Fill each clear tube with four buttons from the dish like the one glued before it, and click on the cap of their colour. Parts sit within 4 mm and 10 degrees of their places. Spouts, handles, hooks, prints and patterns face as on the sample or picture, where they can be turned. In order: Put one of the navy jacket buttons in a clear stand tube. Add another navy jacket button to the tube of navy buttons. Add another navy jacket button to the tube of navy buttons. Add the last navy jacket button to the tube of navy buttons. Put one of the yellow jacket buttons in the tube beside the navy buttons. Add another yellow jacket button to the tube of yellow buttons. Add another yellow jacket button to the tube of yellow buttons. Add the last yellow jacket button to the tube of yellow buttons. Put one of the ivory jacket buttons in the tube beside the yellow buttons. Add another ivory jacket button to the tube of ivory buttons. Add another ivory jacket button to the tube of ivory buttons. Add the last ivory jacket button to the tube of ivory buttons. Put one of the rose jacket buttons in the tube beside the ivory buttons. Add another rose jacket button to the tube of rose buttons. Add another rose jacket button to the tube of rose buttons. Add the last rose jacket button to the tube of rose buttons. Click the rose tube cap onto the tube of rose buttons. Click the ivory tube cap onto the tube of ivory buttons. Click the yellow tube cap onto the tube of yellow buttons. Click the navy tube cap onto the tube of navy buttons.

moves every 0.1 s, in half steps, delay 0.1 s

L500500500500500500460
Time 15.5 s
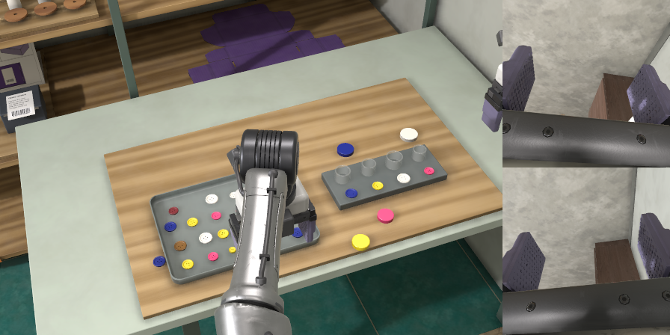C545 R605696468500600500595500532094e677664434 L495697404500600500595500532094e492669324

R500490500 L500500500500500500460
R500476500 L500500500500500500460
R500456500
R500438500
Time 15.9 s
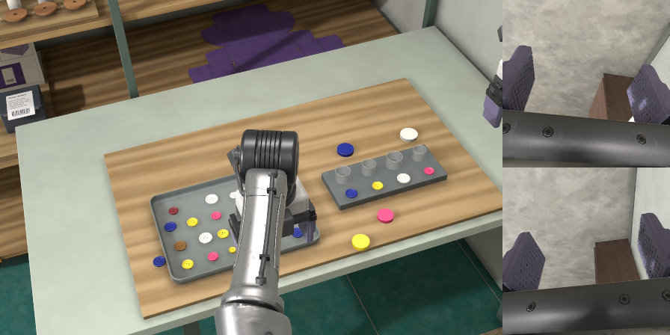C545 R605692468500600500595500532094e677664434 L495697404500600500595500532093e492669324

R500428500 L500500500500500500460
R500424500 L500500500500500500460
R500432500e469472475 L500500500500500500466
R499446498
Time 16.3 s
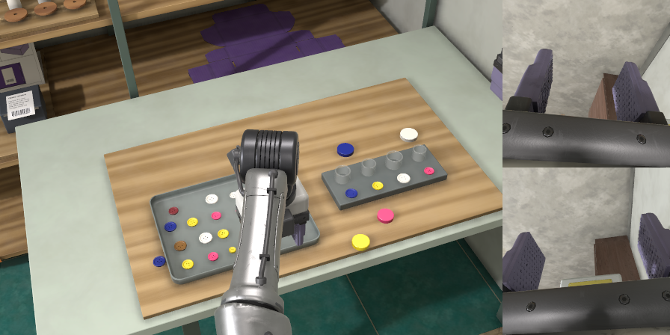C545 R605677468500600500595500532094e672659430 L495697404500600500595500532057e492669324

R500460500
R500472500
R500484500
hold
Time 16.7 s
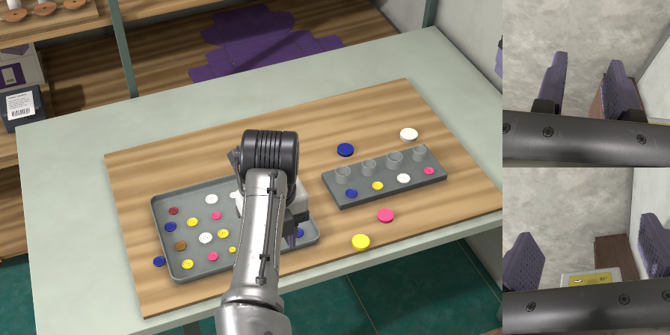C545 R604669468500600500595500532094e666656426 L495697404500600500595500532036e492669324

hold
hold
B503500500
R500500500 B512500500
B524500500
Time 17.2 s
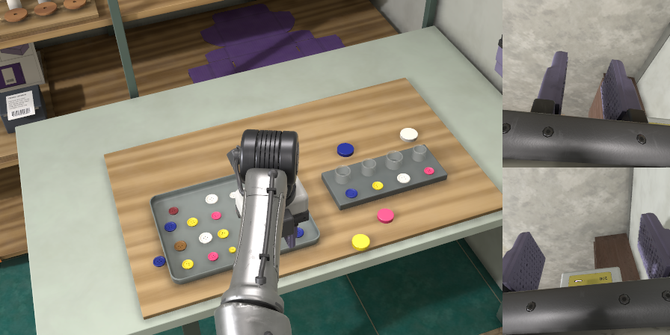C545 R604669469500600500595500532094e666655426 L495697404500600500595500532036e492669325

B537499500
B547499499
B555500499
B560499499
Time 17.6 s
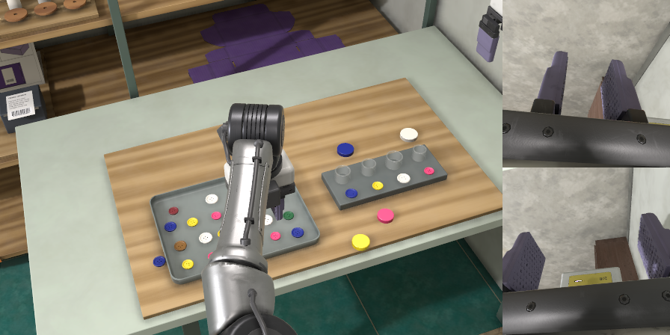C545 R599668485500600500595500532094e662655440 L490697421500600500595500532036e487669338

B564499500
B565499500
B563499499
B559500499
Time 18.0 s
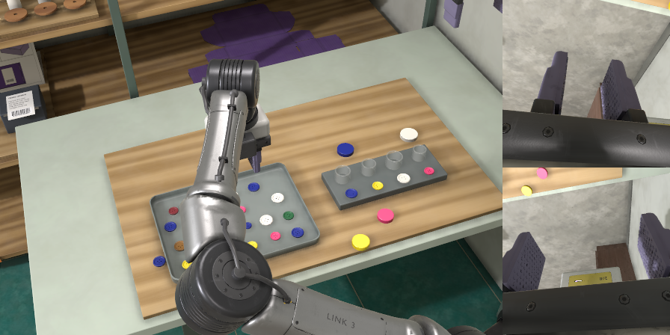C545 R591668512500600500595500532094e653655466 L481697448500600500595500532036e479669365

B553500500
B546499500
B536499500
B524500499
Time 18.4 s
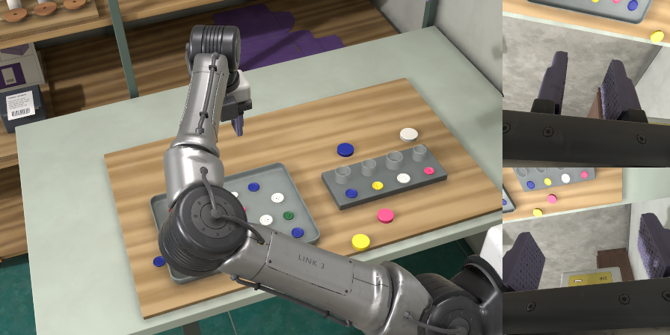C545 R584668534500600500595500532094e646655489 L474697470500600500595500532036e471669388

B512500500
hold
hold
hold
